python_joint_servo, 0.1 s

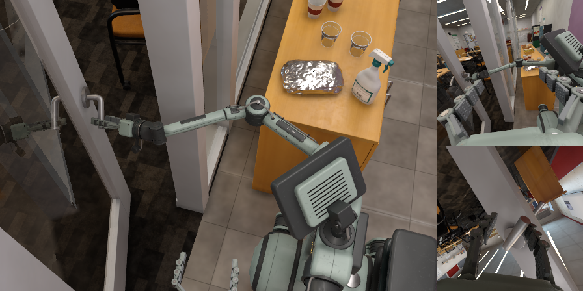R joints 89 30 -89 65 -156 47 -63, 910 -231 957, 94 -15 -31, 33 66 68, 59. L joints 52 47 16 114 -50 85 -7, 382 205 1220, 13 -99 -7, -99 -14 4, 116. Torso joints 277. Camera 265 523 2387, 14 -47 -87, -96 -28 0
right.servo_j([1.551, 0.525, -1.546, 1.135, -2.720, 0.823, -1.099])
right.gripper.move(0.059)
left.servo_j([0.907, 0.820, 0.277, 1.986, -0.868, 1.491, -0.120])
left.gripper.move(0.116)
torso.move(0.277)

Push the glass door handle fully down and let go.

right.servo_j([1.558, 0.510, -1.504, 1.122, -2.637, 0.857, -1.073])
right.gripper.move(0.058)
left.servo_j([0.908, 0.820, 0.274, 1.984, -0.870, 1.491, -0.121])
